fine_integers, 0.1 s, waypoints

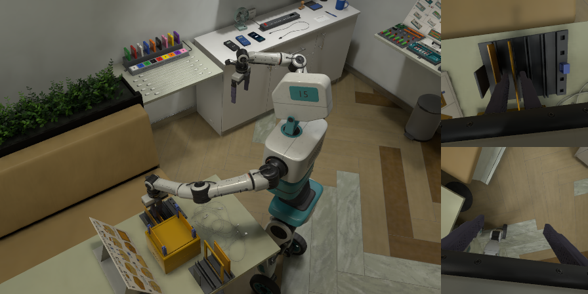R 501 -259 392, 0 0 -100, 0 -100 0, 128. L 547 475 64, 0 0 -100, -36 -93 0, 24. Base. Camera -399 1376 1906, 37 -59 -72, -84 -55 2
50067,-25853,39232,31415,3,2,12800,54695,47465,6353,-30886,5742,-18,2376,0,0,0

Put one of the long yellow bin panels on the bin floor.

50064,-25857,39233,31416,3,2,12800,54649,47471,6459,-30873,5735,-61,0,-1,-1,-8
